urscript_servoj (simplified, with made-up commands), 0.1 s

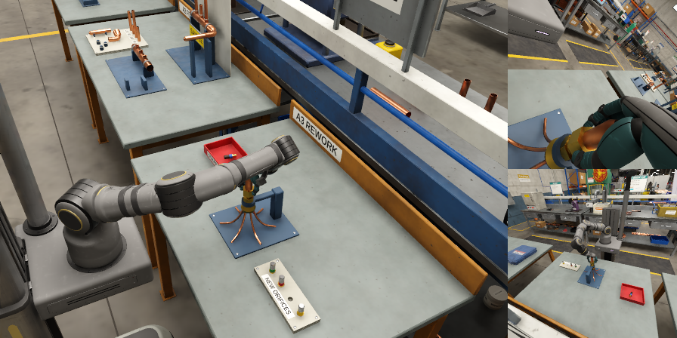R joints 47 67 73 71 -26 86 -97, 502 6 161, 0 0 -100, -37 93 0, 27, tips 13 19 104, 21 59 105, 6 58 105. Torso joints 555. Base. Camera 55 -862 1024, 37 69 -63, 89 -45 3
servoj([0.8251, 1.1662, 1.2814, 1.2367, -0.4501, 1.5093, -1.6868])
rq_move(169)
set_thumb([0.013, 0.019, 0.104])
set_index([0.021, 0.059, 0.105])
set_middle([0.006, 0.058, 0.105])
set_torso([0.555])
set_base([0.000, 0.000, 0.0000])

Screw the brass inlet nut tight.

servoj([1.0757, 0.9985, 1.2878, 1.5998, -0.3567, 1.0195, -1.2343])
rq_move(215)
set_thumb([0.014, 0.034, 0.100])
set_index([0.019, 0.051, 0.103])
set_middle([0.005, 0.051, 0.102])
set_base([0.000, 0.000, 0.0002])
